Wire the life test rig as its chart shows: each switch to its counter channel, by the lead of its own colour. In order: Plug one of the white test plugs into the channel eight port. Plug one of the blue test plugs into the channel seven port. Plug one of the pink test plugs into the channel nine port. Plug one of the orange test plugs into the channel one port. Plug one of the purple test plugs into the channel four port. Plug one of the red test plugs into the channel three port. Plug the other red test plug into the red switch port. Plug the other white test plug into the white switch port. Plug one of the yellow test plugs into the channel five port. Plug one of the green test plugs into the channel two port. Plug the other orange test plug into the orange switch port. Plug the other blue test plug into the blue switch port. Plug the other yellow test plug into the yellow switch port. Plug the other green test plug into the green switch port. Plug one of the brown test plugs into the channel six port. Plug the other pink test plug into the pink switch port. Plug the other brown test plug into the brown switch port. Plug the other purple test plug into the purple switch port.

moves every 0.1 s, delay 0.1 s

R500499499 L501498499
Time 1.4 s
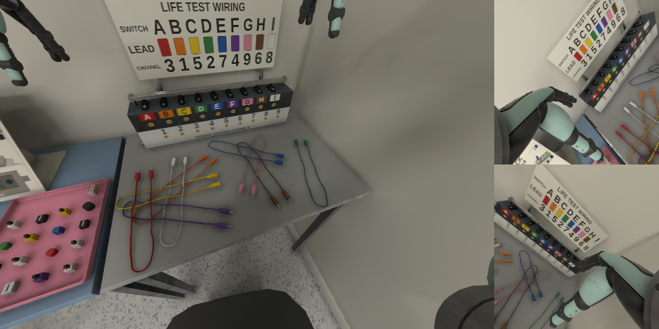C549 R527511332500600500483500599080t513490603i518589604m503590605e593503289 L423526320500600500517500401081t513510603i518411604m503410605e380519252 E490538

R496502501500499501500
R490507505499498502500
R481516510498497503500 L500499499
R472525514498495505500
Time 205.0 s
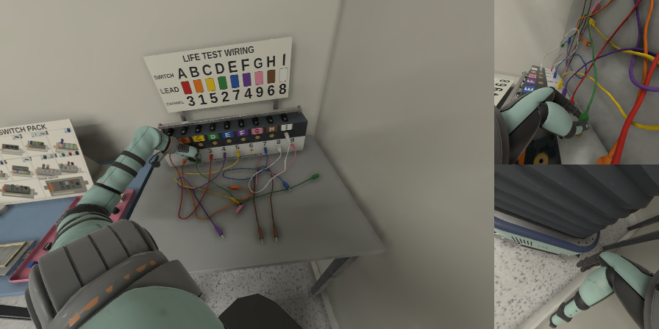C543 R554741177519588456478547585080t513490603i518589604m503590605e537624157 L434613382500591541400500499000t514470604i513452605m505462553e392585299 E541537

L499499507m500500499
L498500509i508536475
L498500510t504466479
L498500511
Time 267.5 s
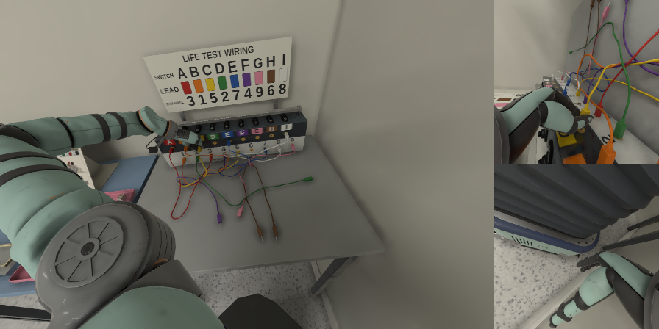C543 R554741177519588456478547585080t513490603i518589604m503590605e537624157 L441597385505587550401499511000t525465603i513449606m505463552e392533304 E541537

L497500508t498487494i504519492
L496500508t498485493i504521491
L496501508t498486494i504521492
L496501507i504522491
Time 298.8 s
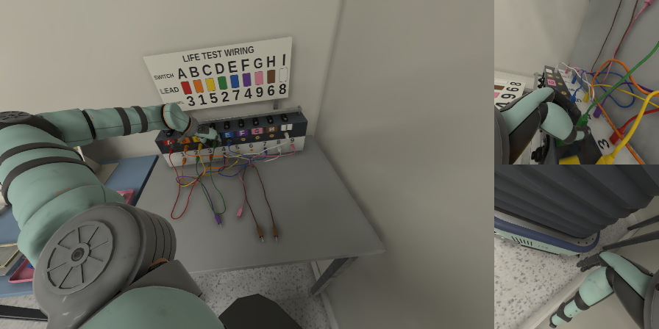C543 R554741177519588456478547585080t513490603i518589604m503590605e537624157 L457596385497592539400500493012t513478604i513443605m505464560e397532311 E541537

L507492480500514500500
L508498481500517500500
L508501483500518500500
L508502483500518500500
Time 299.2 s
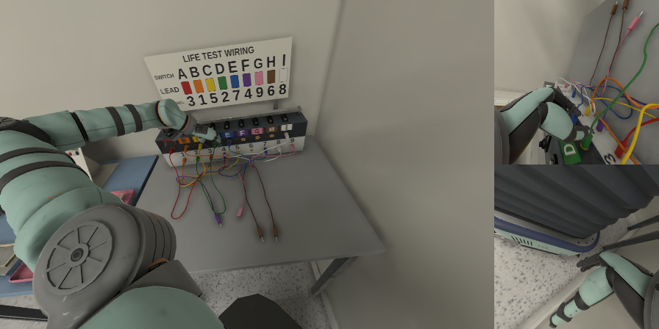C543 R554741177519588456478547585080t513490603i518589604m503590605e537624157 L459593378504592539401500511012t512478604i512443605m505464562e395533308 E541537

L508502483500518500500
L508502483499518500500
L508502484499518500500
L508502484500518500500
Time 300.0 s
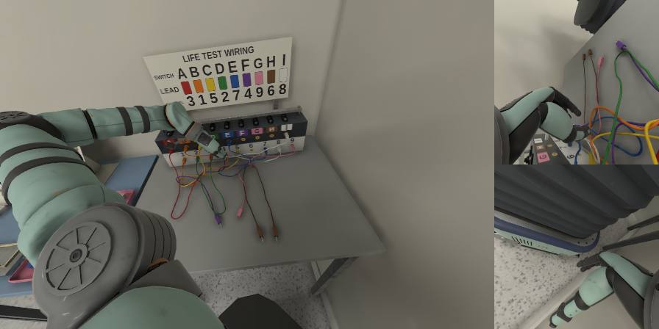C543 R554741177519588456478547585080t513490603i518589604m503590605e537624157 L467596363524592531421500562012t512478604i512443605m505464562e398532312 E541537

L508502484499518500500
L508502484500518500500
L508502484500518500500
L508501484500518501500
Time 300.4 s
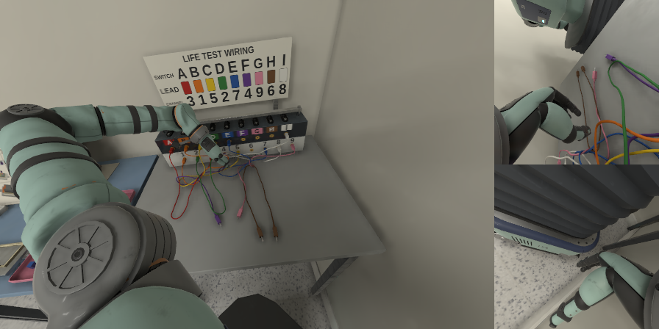C543 R554741177519588456478547585080t513490603i518589604m503590605e537624157 L470598356532592523441500580012t512478604i512443605m505464562e401531316 E541537

L508501484500517501500
L508502484500517500500
L508502484500518500500
L508502484500518500500
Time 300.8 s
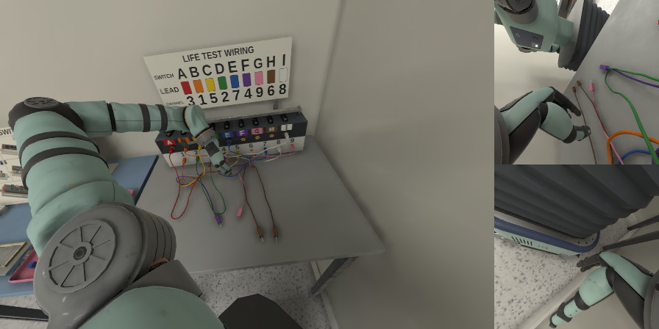C543 R554741177519588456478547585080t513490603i518589604m503590605e537624157 L474600350536592514464500593012t512478604i512443605m505464562e405530320 E541537

L508502483500518500500
L508502483500518500500
L509502484500517500500
L509502484500517500500
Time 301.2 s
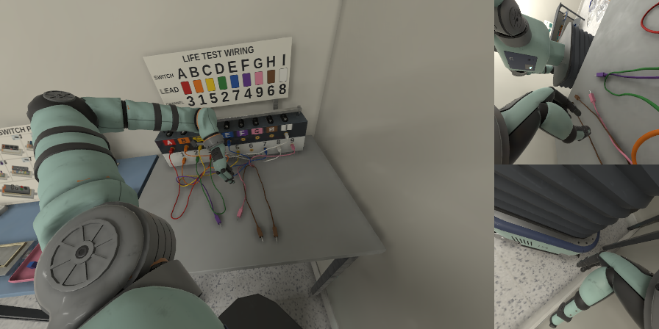C543 R554741177519588456478547585080t513490603i518589604m503590605e537624157 L477601342539592504491500600012t512478604i512443605m505464562e410529324 E541537

L509502484500518500500
L508502484500518500500
L508502484500517500500
L508502484500517500500
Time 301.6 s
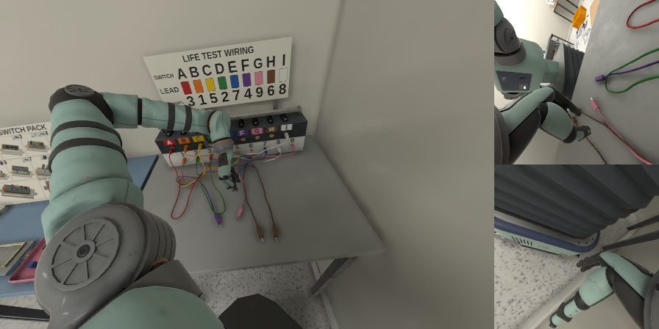C543 R554741177519588456478547585080t513490603i518589604m503590605e537624157 L481603336538592493518500598012t512478604i512443605m505464562e416529328 E541537

L509502484500518500500
L509502484500518500500
L509502484500518500500e520496509
L509502483500517500500e523496509
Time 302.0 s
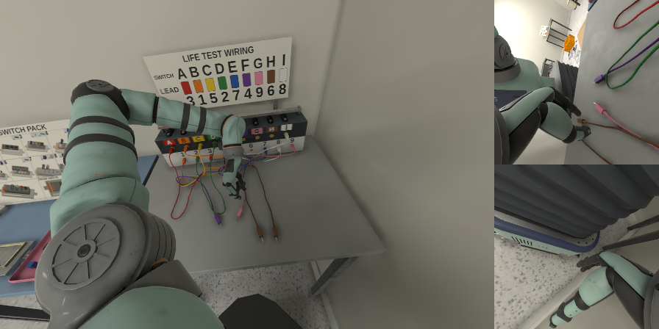C543 R554741177519588456478547585080t513490603i518589604m503590605e537624157 L485605329535592483544500590012t512478604i512443605m505464562e424529333 E541537

L509502484500517500500
L508502484500518500500
L508502484500518500500
L509502484500517500500
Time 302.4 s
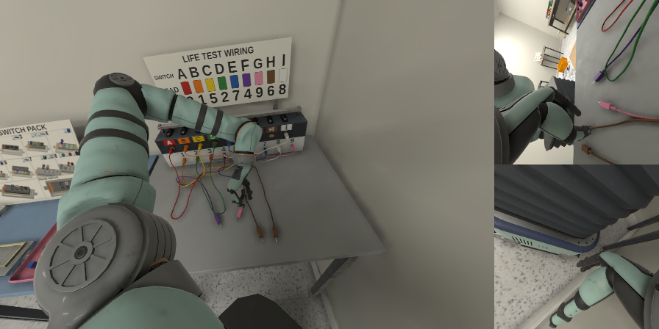C543 R554741177519588456478547585080t513490603i518589604m503590605e537624157 L489607322529592474567500575012t512478604i512443605m505464562e434527336 E541537

L509502484500517500500
L509502483500518500500
L509503483500518500500
L509504484500517499500
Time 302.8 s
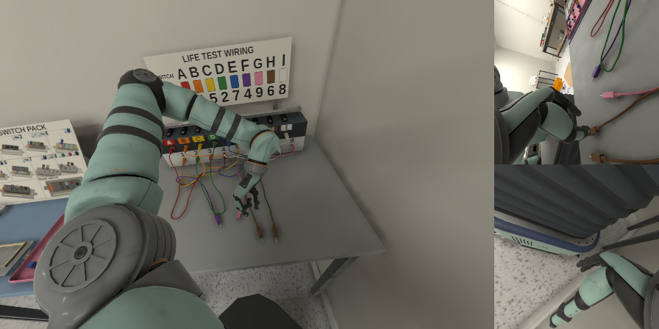C543 R554741177519588456478547585080t513490603i518589604m503590605e537624157 L492608315521592467584500554012t512478604i512443605m505464562e444527339 E541537

L508505485500516499500
L506507487500513500500
L504508491500509500500
L502506496e511501500
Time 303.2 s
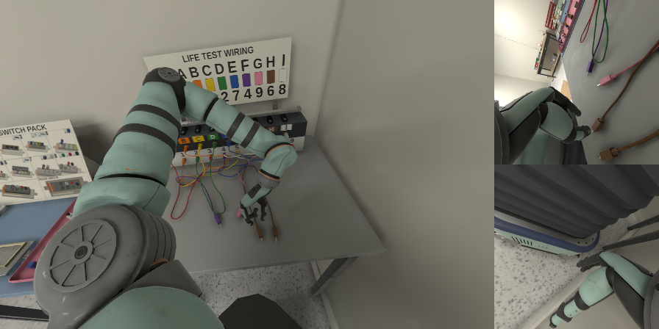C543 R554742177518588456478547585080t513490603i518589604m503590605e537624157 L495611308513592463595500533012t512478604i512443605m505464562e455528341 E541537

L500504499
L499502499
L499500499501500500500
hold
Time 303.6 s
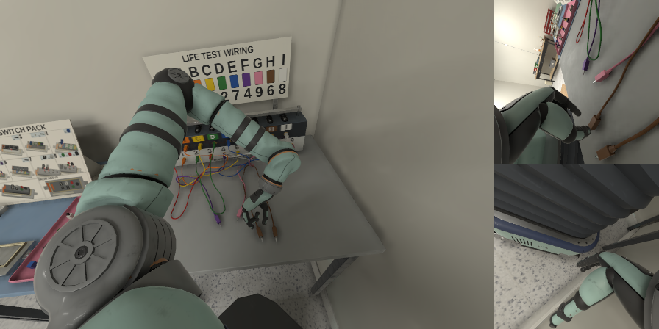C543 R554741177519588456478547585080t513490603i518589604m503590605e537624157 L496614307512592462596500529012t512478604i512443605m505464562e458529341 E541537

hold
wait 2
L499499500
hold
L499499499
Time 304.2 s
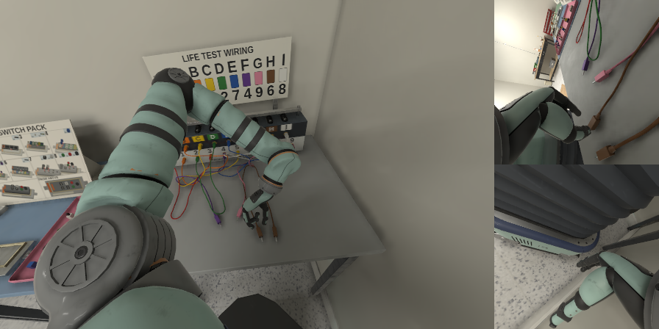C543 R554741177519588456478547585080t513490603i518589604m503590605e537624157 L496614307512592463596500529012t512478604i512443605m505464562e458529341 E541537

L499499499
hold
L500500499
L500506498499501500500
L500513496
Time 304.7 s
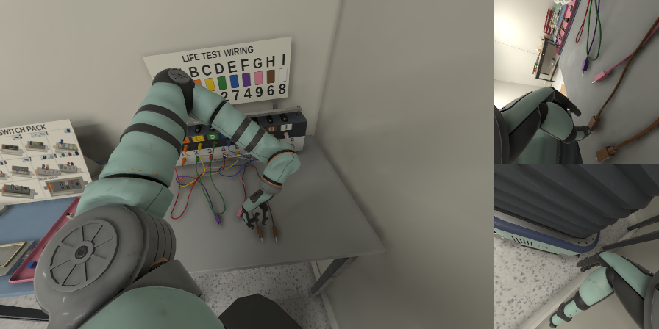C543 R554741177519588456478547585080t513490603i518589604m503590605e537624157 L496615307511592463596500529012t512478604i512443605m505464562e458529341 E541537

L500514496
L500512498
L500507499
L499503499
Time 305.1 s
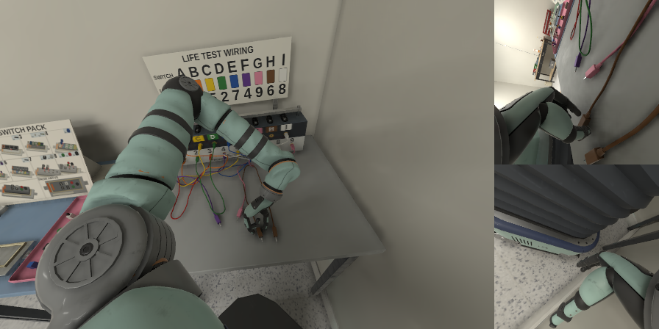C543 R554741177518588456478547585080t513490603i518589604m503590605e537624157 L496621306511592462596500528012t512478604i512443605m505464562e461533341 E541537

hold
L500499499
L500499499t500498500i500501500
Lt500495500i500504500
hold
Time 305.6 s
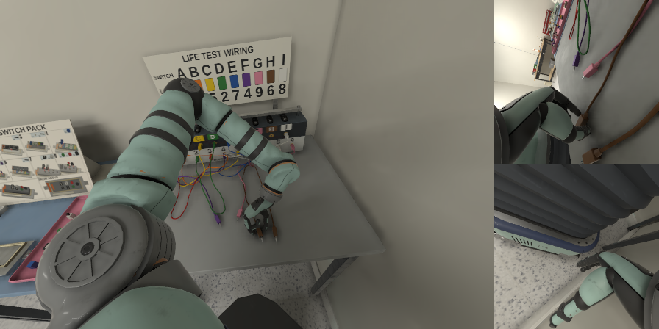C543 R554741177518588456478547585080t513490603i518589604m503590605e537624157 L496621306511592462596500528011t512478604i513444605m505464562e461534342 E541537

Lt500496500i500504500
Lt501496500i501505500
Lt500496500
Lt500496500i500505500
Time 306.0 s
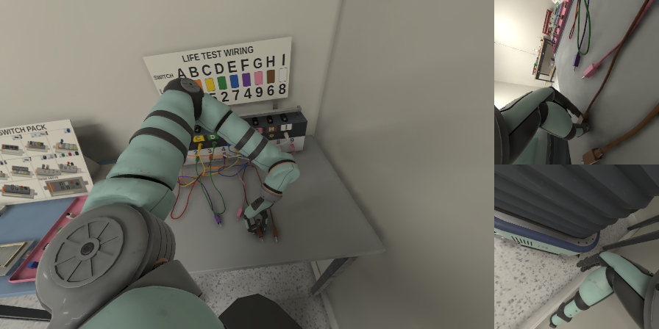C543 R554741177519588456478547585080t513490603i518589604m503590605e537624157 L496621306511592462596500528004t513472604i513448605m505464562e461534342 E541537

Li500506500
Lt501497499i501504499
Lt501493498i501508497m500500498
Lt501489496i502511495m500500497
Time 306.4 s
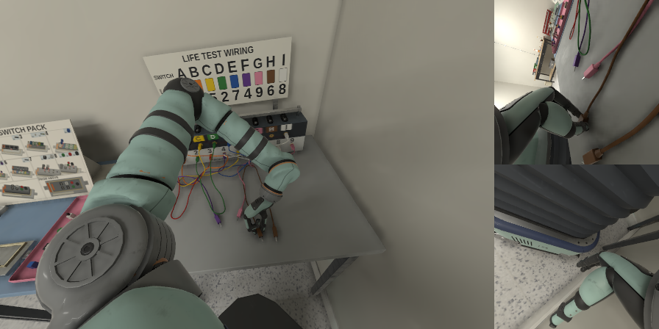C543 R554741177519588456478547585080t513490603i518589604m503590605e537624157 L496621306511592462596500528002t513471605i513450606m505464562e461534342 E541537

Li502510496
Lt500491498i501508498m500500497
Lt501495499i501505499
Lt501494498i501506498m500500497
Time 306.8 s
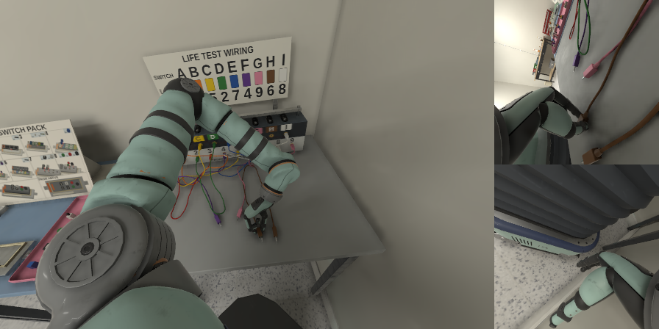C543 R554741177518588456478547585080t513490603i518589604m503590605e537624157 L496621306511592462596500528001t512471605i513451605m505463558e461534342 E541537

Lt501491497i501508497
L499494499t501487496i502512496m500500497
L499488500t501492498i501507498
L500481501500498500500
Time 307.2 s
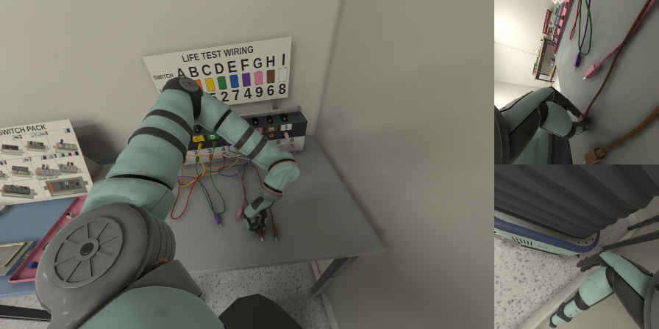C543 R554741177519588456478547585080t513490603i518589604m503590605e537624157 L496620306511592462596500528001t513470604i513451605m505463555e461533342 E541537

L499476504500494500500m500499499
L498479508500489500500
L498486511500484500500t501490497i502509497m500499499
L498491513500482500500t501492497i501508497
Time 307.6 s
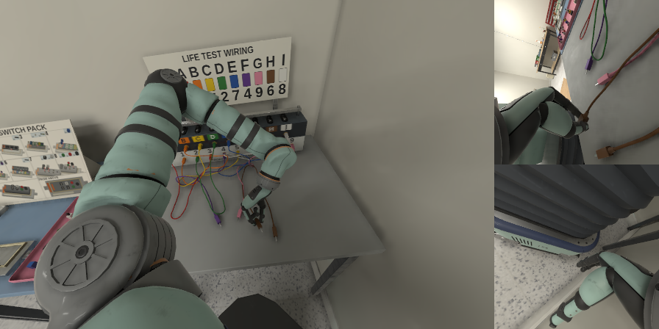C543 R554741177519588456478547585080t513490603i518589604m503590605e537624157 L496612309516592464592500540002t513471605i513451606m505462554e455529341 E541537

L498493514500482500500t501493498i501507498
L499493513499482500500
L499493513499482500500
L498494513500482500500
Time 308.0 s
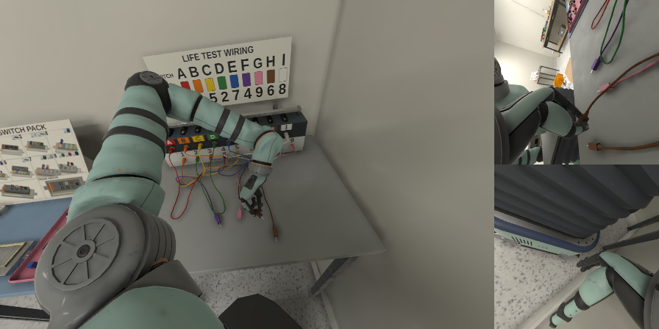C543 R554741177519588456478547585080t513490603i518589604m503590605e537624157 L496609316525592469577500564002t513471604i513450606m505462554e445529340 E541537

L498493512500482500500e484496495
L499493512500483500500e484496495
L499493513500483500500t501492497i501508497
L499493513500482500500t501493498i501507498
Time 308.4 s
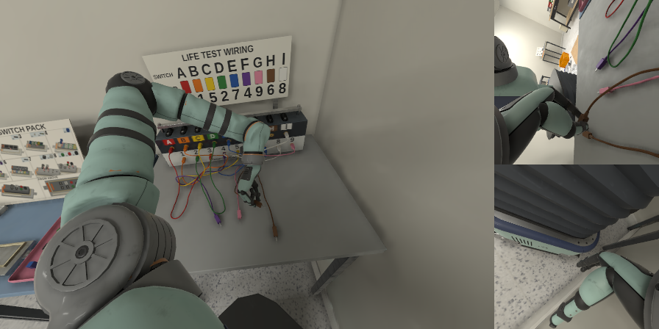C543 R554741177518588456478547585080t513490603i518589604m503590605e536624156 L495606322533592477557500582002t513471604i513450606m505462554e437528338 E541537

L499493512500482500500
L498493512500482500500
L498493512501482500500
L499493512501482500500
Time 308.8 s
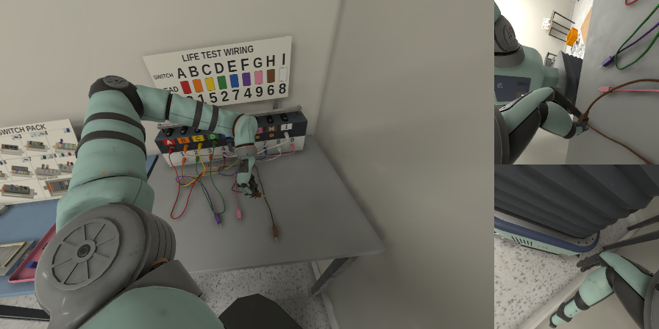C543 R554741177519588456478547585080t513490603i518589604m503590605e537624156 L495604328538592487532500595002t513471604i513450606m505462554e430528335 E541537

L499493512500482499500
L499493513500482499500
L499493513500482500500
L500493512500482500500
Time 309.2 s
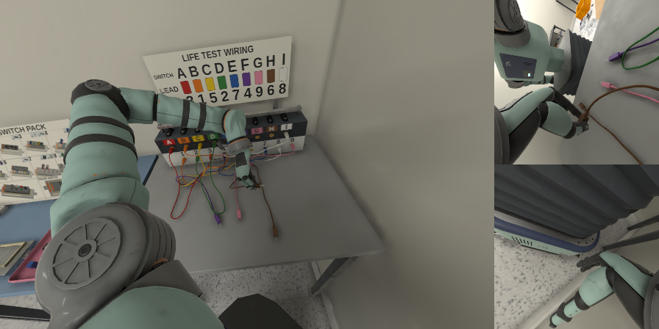C543 R554741177519588456478547585080t513490603i518589604m503590605e537624156 L495601335540591498505500600002t513471604i513450606m505462554e423529332 E541537

L500493512500482500500
L499493512500482500500
L499492512500482499500
L500492512501482499500
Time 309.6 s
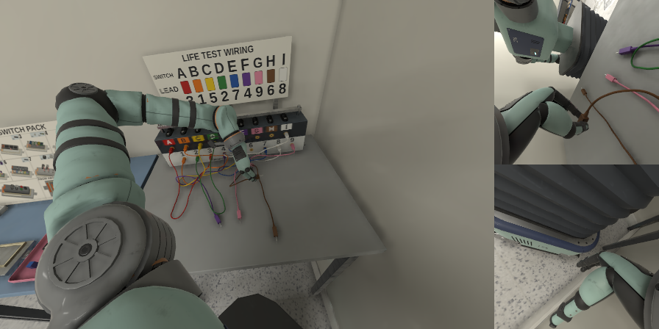C543 R554741177519588456478547585080t513490603i518589604m503590605e537624156 L495599341539592509478501597002t513471604i513450606m505462554e418529329 E541537

L500493512501482500500
L500493512500482500500
L500493513500482500500
L500494514500482500500
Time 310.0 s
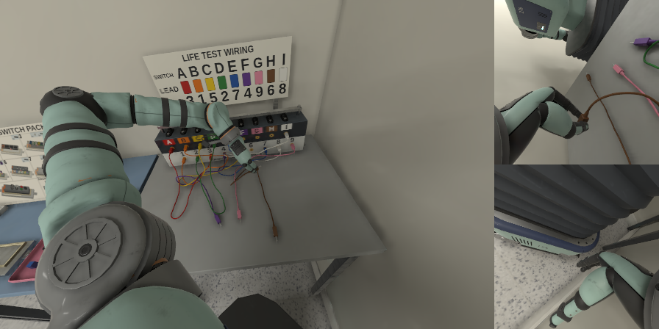C543 R554741177519588456478547585080t513490603i518589604m503590605e537624156 L495596347536591519452500588002t513471604i513450606m505462554e413529326 E541537

L499494514501482499500
L499495514501482499500
L500495514500482500500
L500496516501482500500
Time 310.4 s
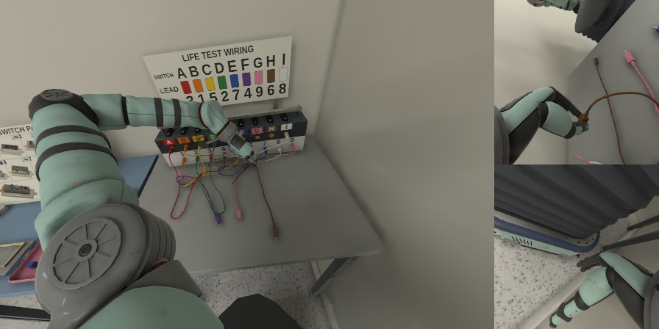C543 R554741177519588456478547585080t513490603i518589604m503590605e537624156 L494595354529591528430501571002t513471604i513450606m505462554e410529324 E541537

L500496517501482500500
L500497517501482500500t501491498i502509497
L501497518501482499500t501493498i501507497
L500498519500482499500t501491497i501509497
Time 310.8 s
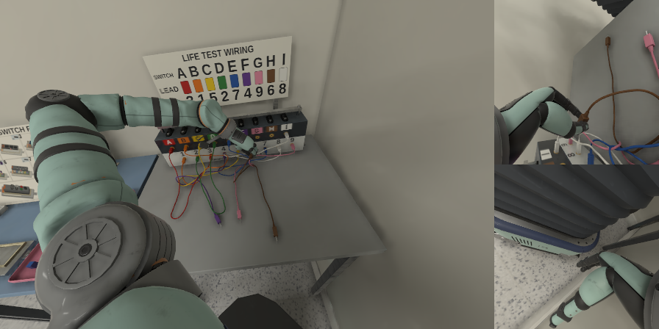C543 R554741177519588456478547585080t513490603i518589604m503590605e537624157 L494594363520591536413500549002t513471605i514451606m505462554e409529323 E541537

L500499519500482500500t501490497i501510497e505496503
L500500520501482500500t501488496i502512496
L500499520501482500500t501487496i502513495m500500499
L500500520501482500500t502486495i503515494
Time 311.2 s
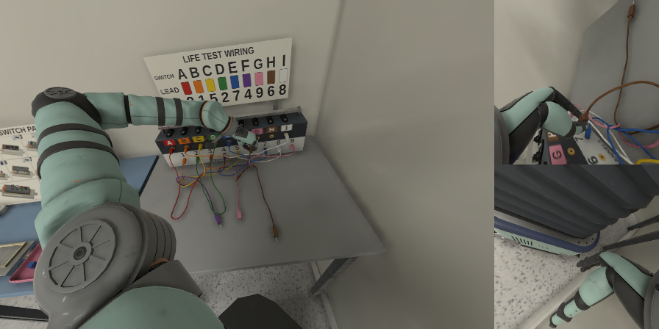C543 R554742177519588456478547585080t513490603i518589604m503590605e537624157 L494595373510591540403501524001t513470604i513451606m505462553e411528325 E541537

L500502521501482500500t502485494
L500512519501483500500
L500524517501485500500
L499529510
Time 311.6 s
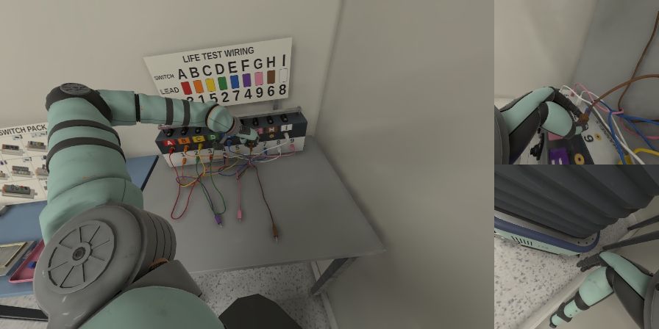C543 R554742177519588456478547585080t513490603i518589604m503590605e537624157 L494600382500591542400500498001t513470604i515451606m505462553e416528328 E541537

L499529503500497501500
L499522500e507509507
L499514500501500500500t502487496i501513495e503508504
L499508499t502491498i500509497e502506503
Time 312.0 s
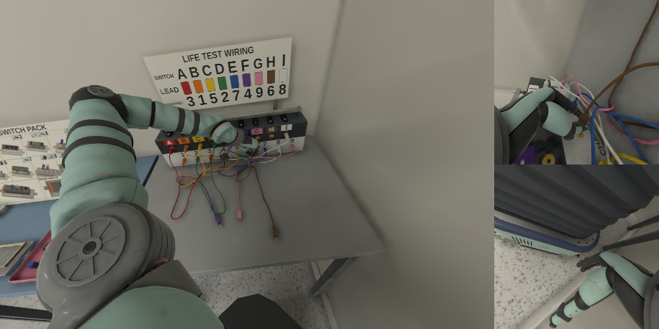C543 R554741177519588456478547585080t513490603i518589604m503590605e537624157 L494611384497591541400500492001t512470604i515451606m505462553e421531332 E541537

L500504499t502493499i500507498
Lt502493498m500500501
hold
L500499499
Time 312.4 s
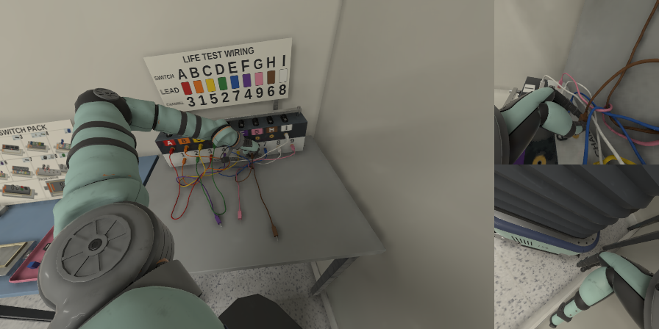C543 R554742177519588456478547585080t513490603i518589604m503590605e538624157 L494614384497591542400500493002t513471605i514451606m505462553e421532333 E541537

hold
hold
hold
hold
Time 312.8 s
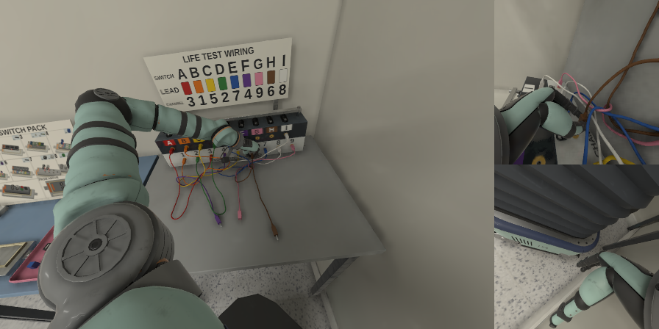C543 R554742177519588456478547585080t513490603i518589604m503590605e537624157 L494614384497591542400500493002t513471605i514451606m506462553e421532333 E541537

hold
hold
hold
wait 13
L500498499503500500500t502491497i501508497
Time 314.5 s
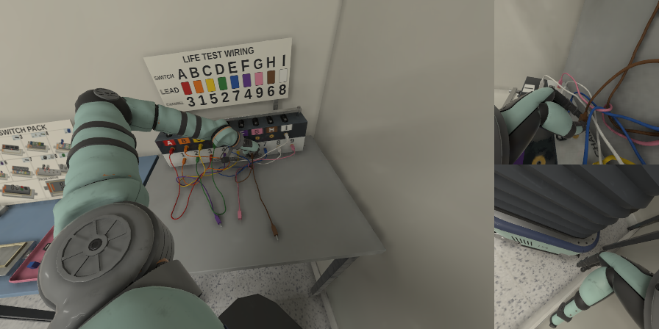C543 R554742177519588456478547585080t513490603i518589604m503590605e537624157 L494614384497591542400500493002t513471605i514451606m506462553e421532333 E541537

L502499498505500501500e493510499
L502499498506500501500e486523498
L500498500507499500500i501509497
L499497502507499500500m500500499e488521497
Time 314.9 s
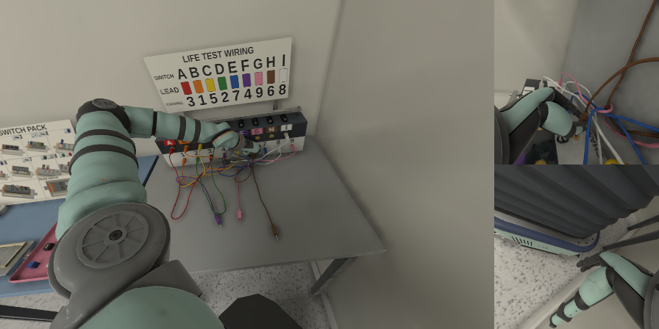C543 R554742177519588456478547585080t513490603i518589604m503590605e537624157 L494614384496588548400499493002t513471604i514451605m506462554e418537332 E541537

L500496502i501508497e492516498
L500497503502500500500i501509497e496509499
L500498504i501508498e498505500
L500498503
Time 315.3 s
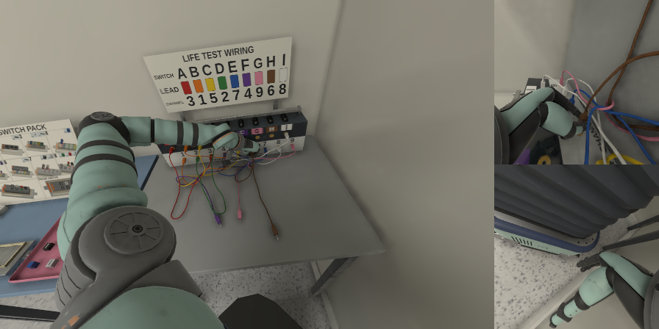C543 R554741177519588456478547585080t513490603i518589604m503590605e537624157 L494613386495585553400500492002t514471604i513451605m506462553e415544331 E541537

Li501508497
hold
Lt501490497i502510496
Lt501488496i502512496
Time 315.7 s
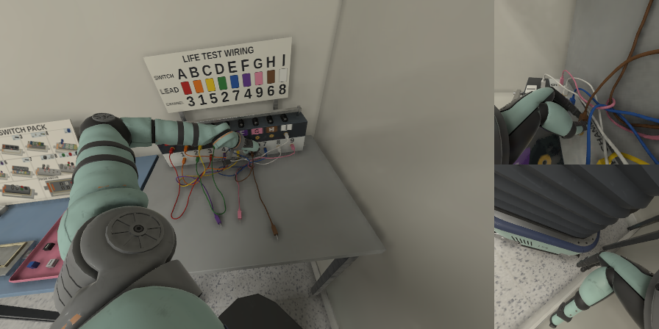C543 R554741177519588456478547585080t513490603i518589604m503590605e537624157 L494613387496585553400500492002t514470604i513451605m506462553e415544331 E541537

Lt501486495i502514495
L499499500502500500500t502477490i504522490m500500501
L498499500504500500500t504467482i507531481
L497499502504500501500i507532481e497505500
